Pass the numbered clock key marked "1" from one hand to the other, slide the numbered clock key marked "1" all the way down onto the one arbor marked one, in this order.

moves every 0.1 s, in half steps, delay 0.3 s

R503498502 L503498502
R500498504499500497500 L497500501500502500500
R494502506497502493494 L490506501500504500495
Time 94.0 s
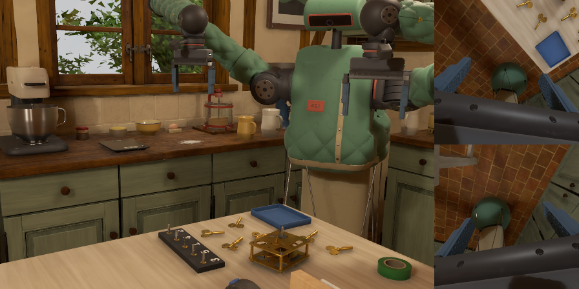C511 R479529600500600500408500540110e443448719 L586533504500600500408500540110e710494526

R483508513491504488500 L477512500500510500500
R471514520487504480489 L465520500500514500494
R463518526485506474500 L451526500500518500500
R459520529486506470500 L439530500500524500500
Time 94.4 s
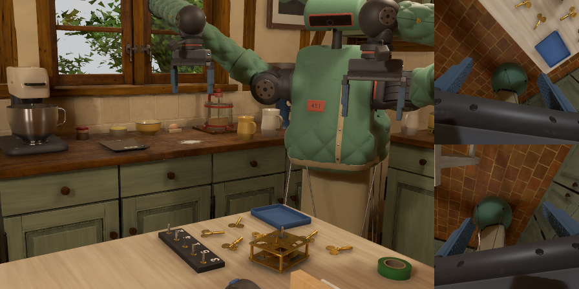C511 R479530600503600499409504541105e442451720 L585534504500600500409500542105e709494526

R460518527484506469494e459632559 L436534498499526502494e432514477
R464516525485506472500e470626549 L444532496499522502500
R472512523486506477495 L453528497499520502494
R480508518490506482500 L464524497500516500500
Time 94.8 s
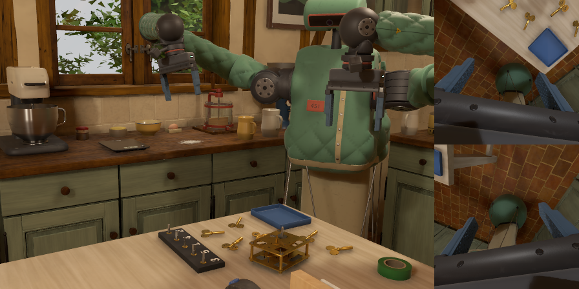C511 R470534606523597487414526543093e432474735 L573541503500600501417500555093e700497522

R486506515494504487500 L474518500500512500500
R489504514496502491500e484610495 L479510499499510502500
R490506513495502492500 L482510498499508502500
R488506512495502490500 L481510500500508500500
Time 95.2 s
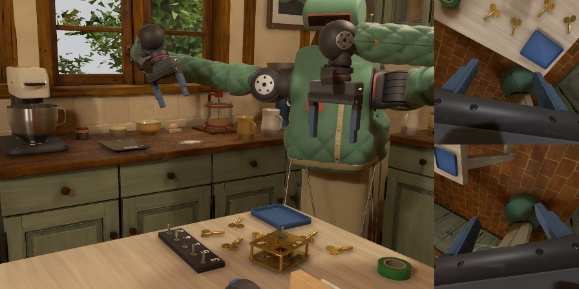C511 R464537609537590477421544543088e426506745 L563547502501600500425500566087e690499519

R488504512495502490500 L478510501500508500500
R486508510493502489493 L474514500500512500494
R478512505489504479500 L457524497499518502500e444514489
R471518487486504473485 L439534495499524502488e426518487
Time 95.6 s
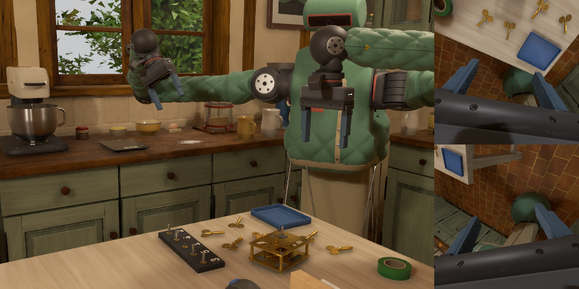C511 R461538611543586473425551543088e423538741 L559550502500600500429500571087e685500518

R475522449487504475500 L428542495500528500500e414522487
R490518421491504485496e480444478 L434540497500526500494
R501510426495504492500e475412487 L450528497499522502500
R506504448e483466471 L468518499499516502500
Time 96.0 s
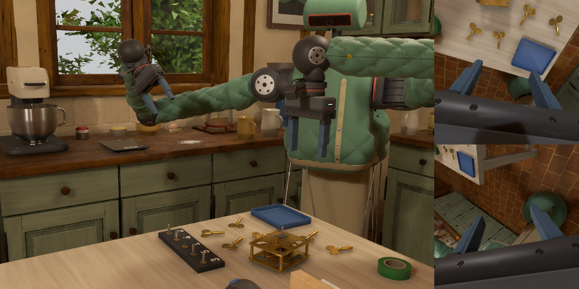C511 R455542609555576465435565539073e426562738 L548556501500600500440500580075e676502516

R508500460e491540438 L476512501499512502500
R506502459498500499500e497578418 L473514502499512502500
R508504446497500498495e501586400 L463518499500514500494
R508508425 L448526496500518500500
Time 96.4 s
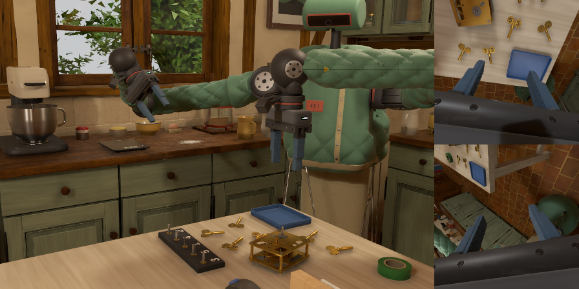C511 R455545594559572462440570539069e422551734 L538562500500600500453500588069e665506515

R512508409498500499495 L439536495500524500494
R515508399 L437540496499526502500
R517508396498502499495 L434540497499528502495
R516508397 L436540498499528502500e418530508
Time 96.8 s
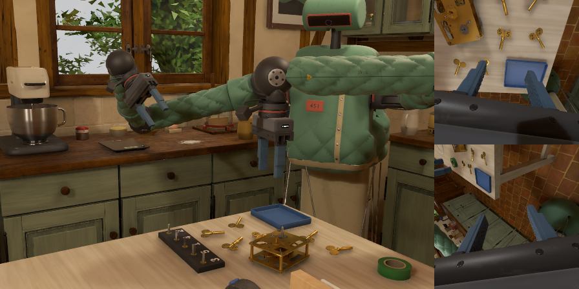C511 R455547581559570461441571538059e422566717 L528567500500600501464500593057e656508514

R513508395498502499496 L434544500499528502496
R513510395 L438548497497526501500
R514510393497502498495 L443554498499524502500
R513510395 L456550499499520502500
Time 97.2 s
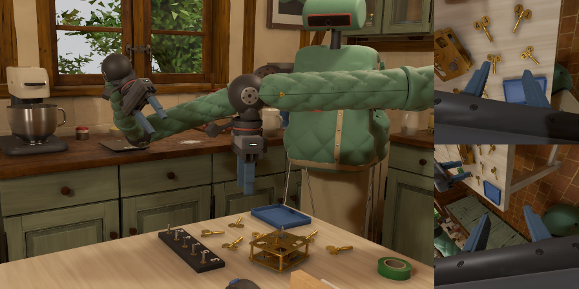C511 R458550559560570461442572538050e423575692 L514577499500600501483499599048e642514515

R513510395498502499495 L471540498499516502497
R514508393498502499500 L483526501499510502500
R513510395497502498495 L492512502499506502500
R511510394 L496504502
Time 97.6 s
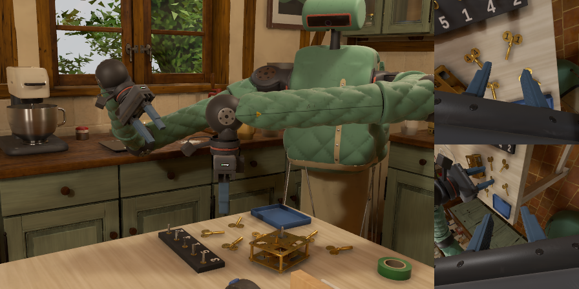C511 R460552536561568460443573537040e428579669 L502588498500600500500500600045e629521517

R511512399498502499497 Le475504506
R509510409498502499500
R508508423
R505504442 L503494502
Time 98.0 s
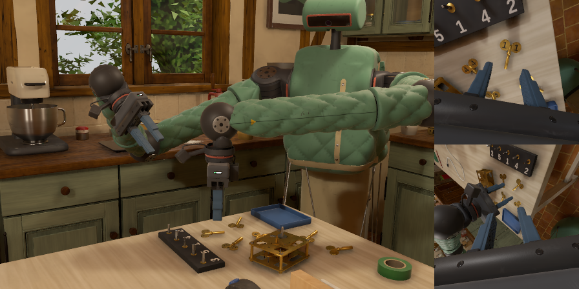C511 R463555513562567460444574537032e435579648 L500592498499600500504500600045e626524518

R504502463
hold
R501498498498502499497
R501498503498502499497
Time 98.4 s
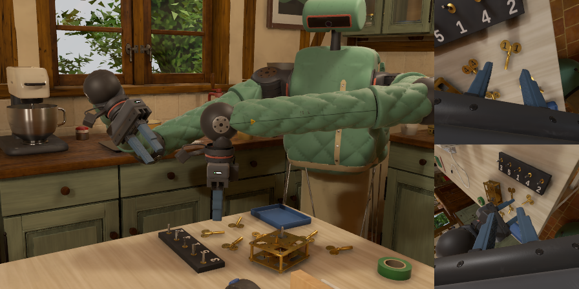C511 R464557498562567459444575537032e441577634 L500592498499600500504500600045e626523518

R502498501500500500500
hold
hold
L504496500
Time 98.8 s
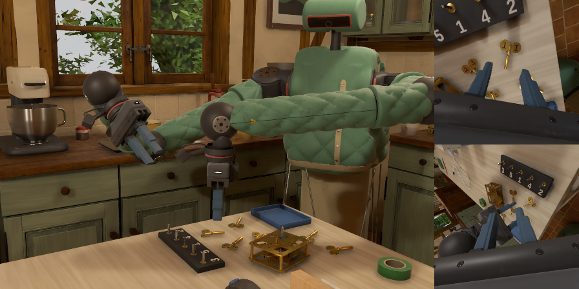C511 R464557497562566458445575537029e442577632 L500592498499600500504500600045e626523518

hold
hold
hold
hold
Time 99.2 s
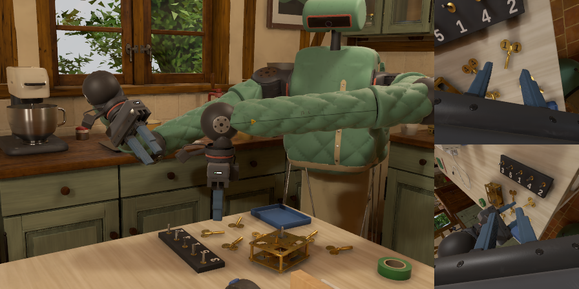C511 R464557497562566459445575537029e442577632 L500592498499600500504500600045e626523518

R505494503 L503496502
R505492503 L505494503
hold
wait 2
L502506501500500500493
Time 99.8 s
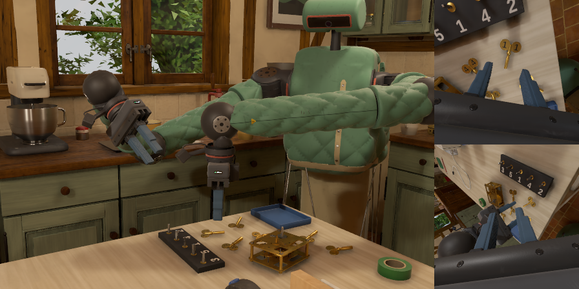C511 R464557497562566459445575537029e442577632 L500591498499600500504500600045e626522518

L503518502500500500478
L503536502501498498500
L503546502500498500485
L502542504
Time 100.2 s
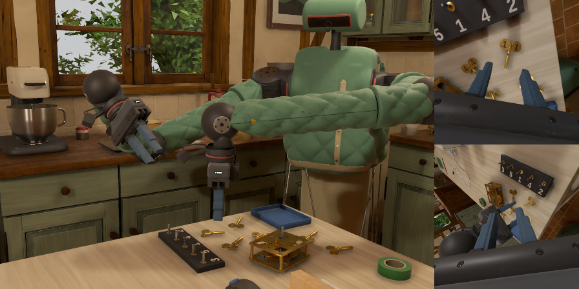C511 R464557497562566459445575537029e442577632 L500592498499600500504500600044e626523518

L503526502
L503512502500500500500
R503496502 L503504502
L502500501
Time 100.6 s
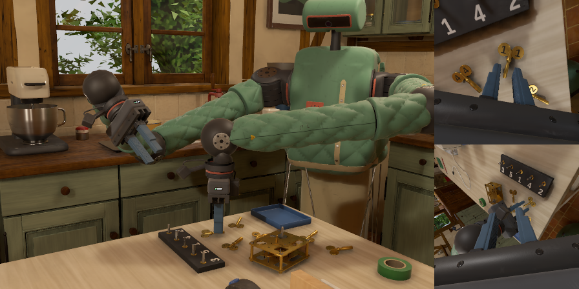C511 R464557497562566459445575537029e442577632 L500601498500600500503500600020e626528518

L502498501500500500480
hold
hold
hold
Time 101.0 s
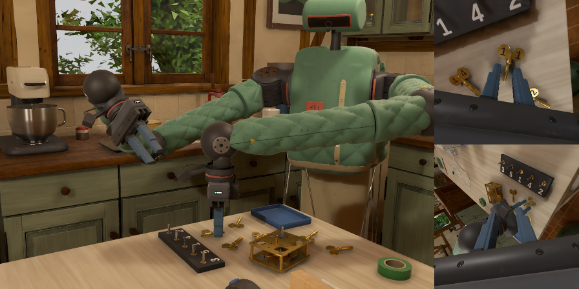C511 R464557497562566459445575537029e442577632 L500603498500600500503500600020e625529518

hold
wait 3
R504496500 L503486499501502503500e486502503
R508498498 L501470498502506508500
R511500497 L496446495504510517500
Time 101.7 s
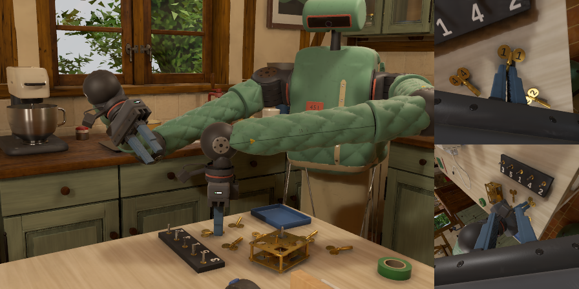C511 R464557497562566459445575537029e442577632 L500603498500600500503500600005e625529518

R512502496 L494428494504512524500
R516504493 L492424490505516529500
R520506491 L491434488507518530500e525516494
R523508489 L489456484509520531500e517528496
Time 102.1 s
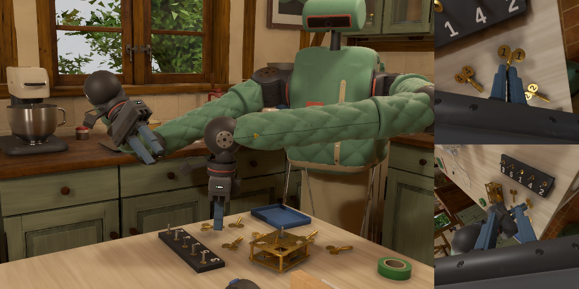C511 R465557496562566459445575537029e442577632 L500598498494600502507499600005e628527517

R526510485500500500497 L487470480509520531500
R529512483 L488480478508520533500
R532512482 L489482479508518533500
R531510484 L488484481508518533500
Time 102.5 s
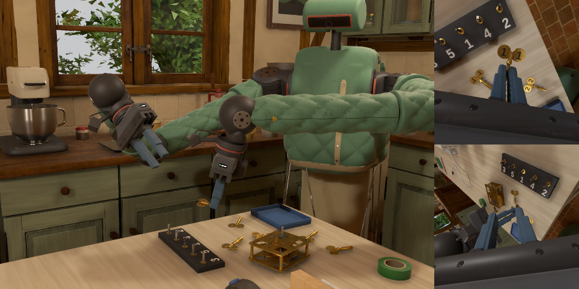C511 R468559494562566459445575537029e443578630 L497585495474596509520496598005e636528515

R527508486 L488482481508518533500
R523508489 L489482479508518533500
R521508489 L491482480506518532500e489552507
R517504492 L492482483505518529500
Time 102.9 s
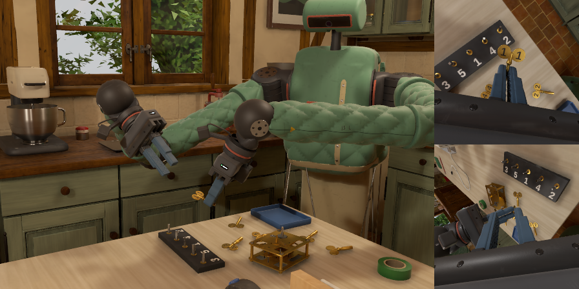C511 R474563490562566459445575537026e446580627 L494581490455587519534497594005e642538515

R515502495500500500497 L493480484505516526500
R511500497500500500497 L495488490506512520500
R508500498 L499490494504506512500
L501494498501502506500
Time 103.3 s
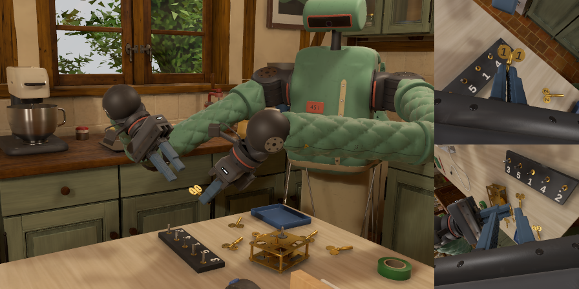C511 R478565488562566459445575537026e448581625 L492578486440574530547502588005e643547515

hold
hold
hold
hold
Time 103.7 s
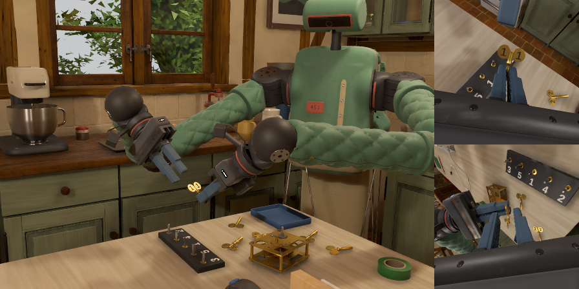C511 R479566487563566459445575537023e449582625 L491577484435567536552504585005e642552516

hold
R508502498
R516508493498500499494
R527518486
R532524482500500500492
R528522485
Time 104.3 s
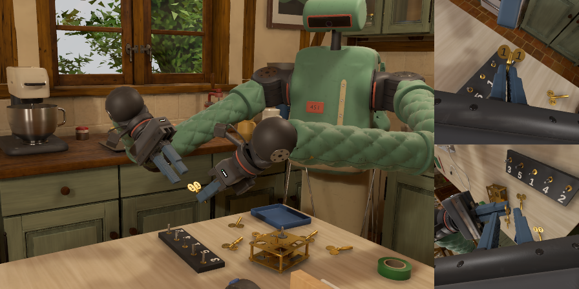C511 R480566487563566459445575537023e449582625 L491577484435567536552504585005e642552516

R518512490
R511504497
R507500500
hold
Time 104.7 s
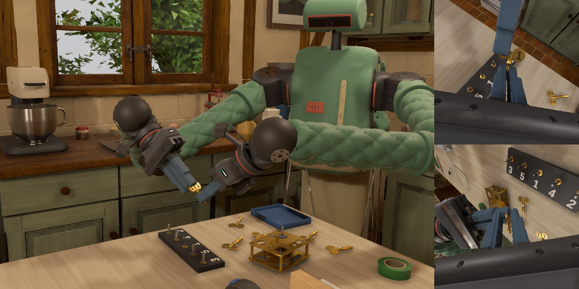C511 R485571483563566459445575537015e452584623 L491577484435567536552504585005e642552516

R503496499500500500485
hold
hold
R503496502
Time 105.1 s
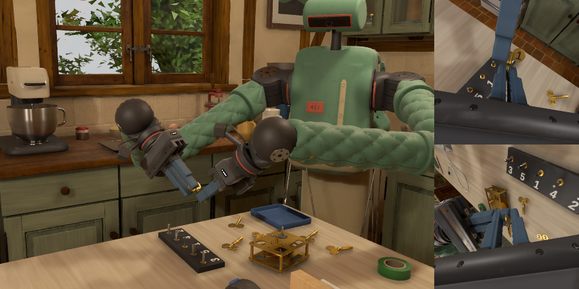C511 R486572483563566459445575537015e453585622 L491577484435567536552504585005e642552516

hold
hold
L502496501501500503519
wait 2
L503496502500500500500
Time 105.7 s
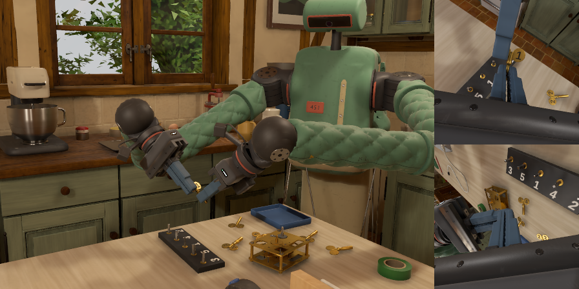C511 R486572483563566459445575537001e453585622 L491577484435567536552504585005e642552516

hold
hold
L507492500500500500504
L515484495
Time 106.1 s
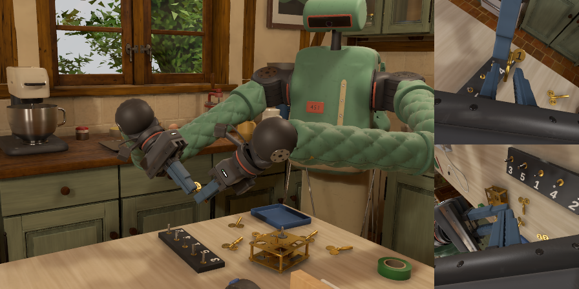C511 R486572483563566459445575537001e453585622 L491577484435567536552504585024e642552516

R502496501502502501500 L525480475500502500510
R501498498504504505500 L534486448501504498500
R499500494508506510500 L537498429502504497509e463488503
R497502489515510514500 L536510419503504495500
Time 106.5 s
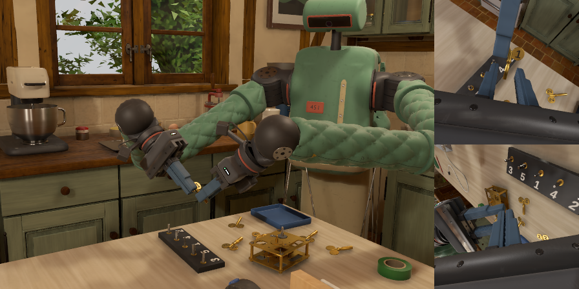C511 R486572483563566459445575537001e453585622 L492575483435567536552504585037e643552516

R495504485519514519500 L528512428503504495504
R493502484521516523500 L519510450
R494504487525516525500 L510502476501502498500
R494502487525518525500 L507498493
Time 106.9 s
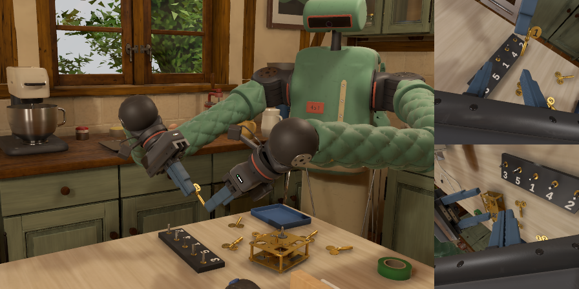C511 R485573481555574461443568546001e452582620 L499576467438568540555501584051e641549516

R493502484525518525500
R493502484525518525500
R493502484525518525500e531446446
R492502486525518525500
